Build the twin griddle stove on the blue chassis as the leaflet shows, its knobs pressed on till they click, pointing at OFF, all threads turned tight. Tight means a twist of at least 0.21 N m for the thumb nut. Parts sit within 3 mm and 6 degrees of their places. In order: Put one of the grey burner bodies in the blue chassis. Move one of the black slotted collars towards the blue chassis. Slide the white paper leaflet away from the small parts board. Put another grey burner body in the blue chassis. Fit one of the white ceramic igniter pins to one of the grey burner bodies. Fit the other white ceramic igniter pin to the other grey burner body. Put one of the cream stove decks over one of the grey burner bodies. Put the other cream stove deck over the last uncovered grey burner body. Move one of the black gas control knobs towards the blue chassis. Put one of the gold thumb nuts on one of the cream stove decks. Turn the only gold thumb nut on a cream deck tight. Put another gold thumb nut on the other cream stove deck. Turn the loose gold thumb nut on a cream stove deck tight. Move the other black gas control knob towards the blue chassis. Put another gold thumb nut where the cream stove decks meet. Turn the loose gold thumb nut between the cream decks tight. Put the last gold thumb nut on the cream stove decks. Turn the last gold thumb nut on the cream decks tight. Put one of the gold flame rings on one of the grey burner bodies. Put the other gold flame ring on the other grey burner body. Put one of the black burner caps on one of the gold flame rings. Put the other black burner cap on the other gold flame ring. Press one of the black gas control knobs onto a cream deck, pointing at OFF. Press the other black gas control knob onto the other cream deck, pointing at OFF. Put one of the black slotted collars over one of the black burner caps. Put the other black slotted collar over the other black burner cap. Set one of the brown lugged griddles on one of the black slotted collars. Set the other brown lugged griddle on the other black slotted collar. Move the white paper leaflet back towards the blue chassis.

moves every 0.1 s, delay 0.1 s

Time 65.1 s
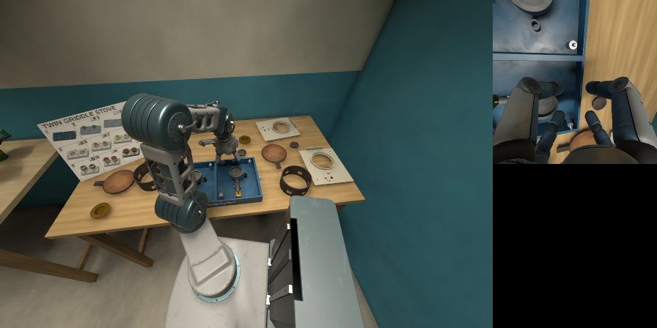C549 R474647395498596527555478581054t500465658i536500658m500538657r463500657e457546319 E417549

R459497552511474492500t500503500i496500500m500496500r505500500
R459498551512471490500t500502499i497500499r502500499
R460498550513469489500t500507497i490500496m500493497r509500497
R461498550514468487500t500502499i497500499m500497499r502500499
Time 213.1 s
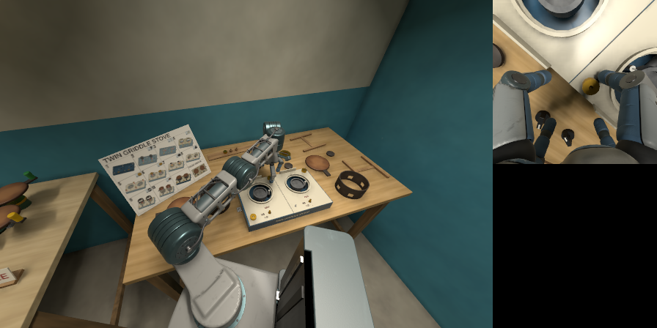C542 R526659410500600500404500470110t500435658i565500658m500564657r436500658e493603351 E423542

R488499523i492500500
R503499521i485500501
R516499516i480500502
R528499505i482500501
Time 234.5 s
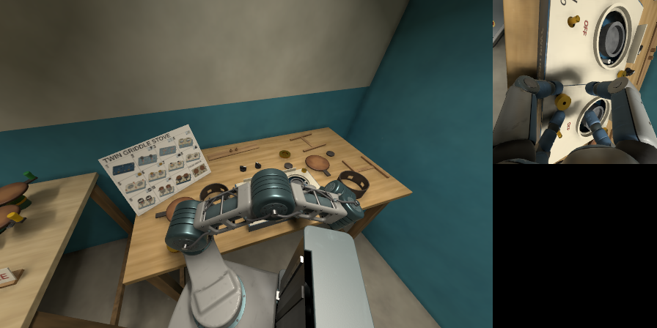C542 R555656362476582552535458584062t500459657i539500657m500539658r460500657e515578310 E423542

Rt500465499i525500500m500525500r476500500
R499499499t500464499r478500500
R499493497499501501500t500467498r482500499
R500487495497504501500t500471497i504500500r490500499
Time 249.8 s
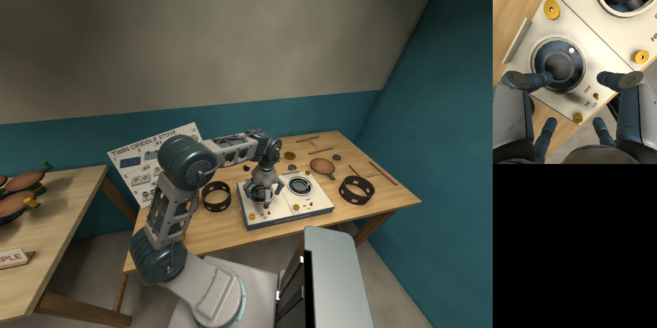C542 R518645363500600500513500401104t500438657i562500658m500562658r439500657e470558314 E423542

B448499551
B442498559
B438497567
B435497572
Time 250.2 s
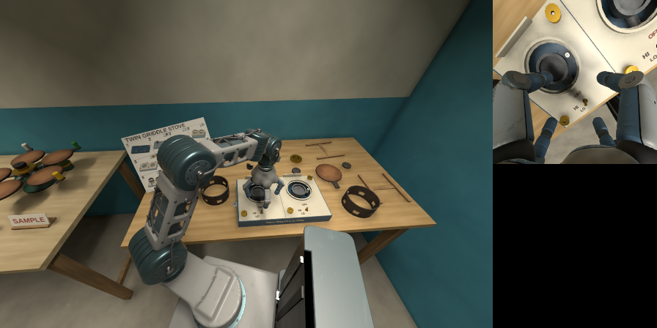C542 R518645363500600500513500401104t500438657i562500658m500562658r439500657e470558314 E423542

B433497574
R500501500 B432496576
B432496578
B434496576
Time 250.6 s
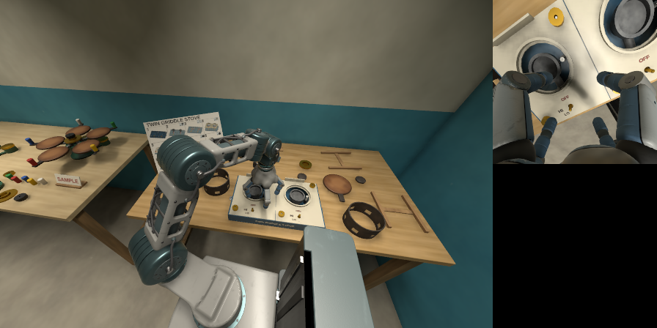C542 R518645363500600500513500401104t500438657i562500658m500562658r439500657e470558314 E423542

B436496572
B440496569
B444497563
B450497556
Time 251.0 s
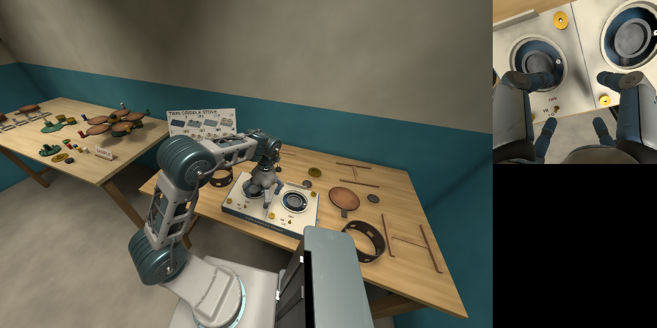C542 R517645363500600500513500401104t500438657i562500658m500562658r439500657e470558314 E423542

B457498549
B465499540
B473499530
R500500501 B481499521
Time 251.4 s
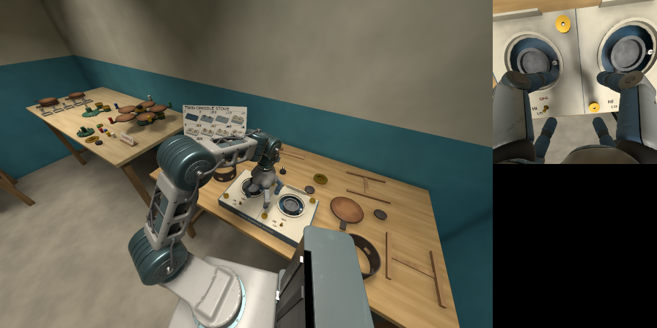C542 R517645363500600500513500401104t500438657i562500658m500562658r439500657e469558315 E423542

B490500511
R500500500 B497500501
B499500493
B498500482
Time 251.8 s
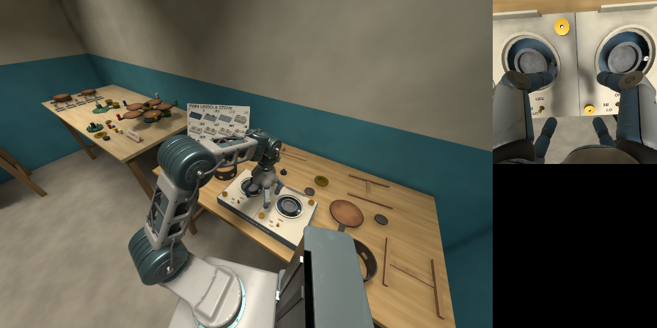C542 R518645363500600500513500401104t500438657i562500658m500562658r439500657e468558315 E423542

B496500471
R501500500 B494500460
B493500452
B492500443
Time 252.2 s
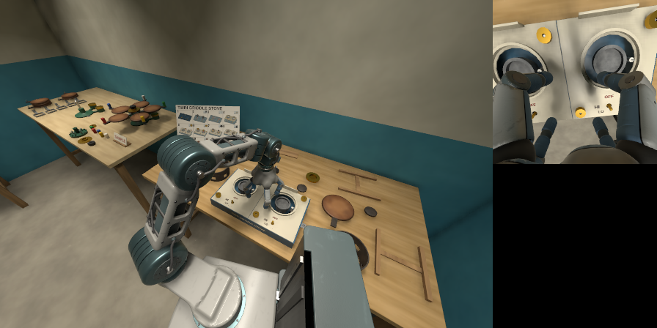C542 R518645363500600500513500401104t500438657i562500658m500562658r439500657e470558316 E423542

R501500500 B491500436
B489500429
B489500424
B488501420
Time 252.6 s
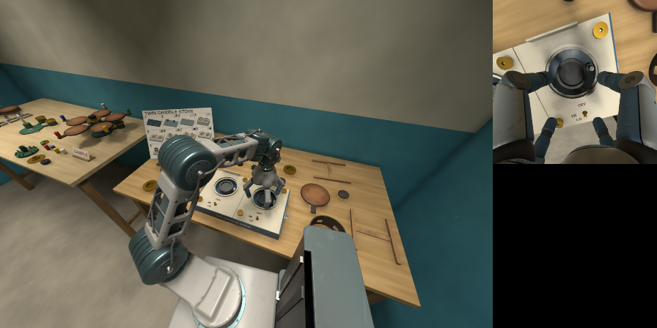C543 R518645363500600500513500401104t500438657i562500658m500562658r439500657e470558316 E423542

B488501418
B488501417
B488501418
B488501421
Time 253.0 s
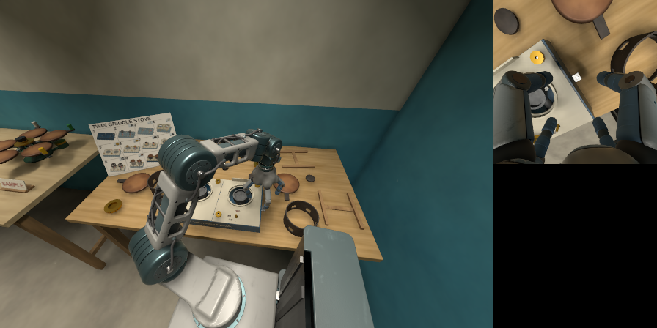C543 R518645363500600500513500401104t500438657i562500658m500562658r439500657e468558315 E423542

B489501425
B490501430
B490500436
B491500444
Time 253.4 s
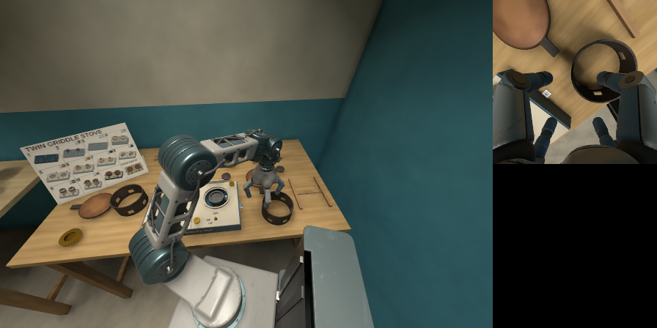C543 R518645363500600500513500401104t500438657i562500658m500562658r439500657e470558316 E423542

B493500452
B494500462
R499499500 B496500472
B497500483
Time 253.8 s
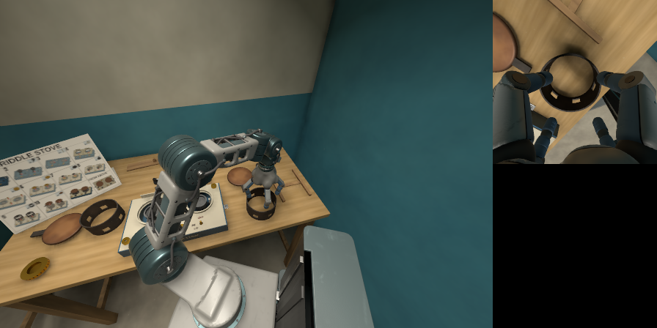C543 R518645363500600500513500401104t500438657i562500658m500562658r439500657e469558315 E423542

R498500500 B499500493
hold
hold
hold
